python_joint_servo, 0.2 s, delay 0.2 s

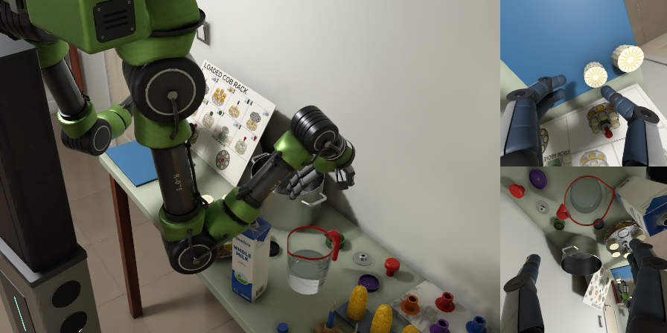R joints 27 -1 138 13 -94 -163, 445 -321 1167, 18 29 -94, -86 50 -1, 126, tips 0 -75 145, 12 74 147, -12 74 147. L joints 20 10 87 -17 -62 -152, 553 424 947, -1 -1 -100, 71 70 -1, 51, tips 0 35 145, 12 -33 146, -12 -34 146. Torso joints 785. Base. Camera -398 -859 1902, 61 55 -57, 69 -72 3
right.servo_j([0.463, -0.019, 2.413, 0.226, -1.639, -2.843])
right.gripper.move(0.126)
right.move_thumb(0.000, -0.075, 0.145)
right.move_index(0.012, 0.074, 0.147)
right.move_middle(-0.012, 0.074, 0.147)
left.servo_j([0.352, 0.182, 1.520, -0.304, -1.077, -2.655])
left.gripper.move(0.051)
left.move_thumb(0.000, 0.035, 0.145)
left.move_index(0.012, -0.033, 0.146)
left.move_middle(-0.012, -0.034, 0.146)
torso.move(0.785)
base.move(0.000, 0.000, 0.000)

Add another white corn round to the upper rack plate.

right.servo_j([0.464, -0.019, 2.414, 0.227, -1.639, -2.843])
right.move_thumb(0.000, -0.076, 0.146)
left.servo_j([0.390, 0.224, 1.452, -0.287, -1.036, -2.686])
left.gripper.move(0.052)
left.move_thumb(0.000, 0.034, 0.145)
left.move_index(0.012, -0.034, 0.146)
left.move_middle(-0.012, -0.034, 0.147)
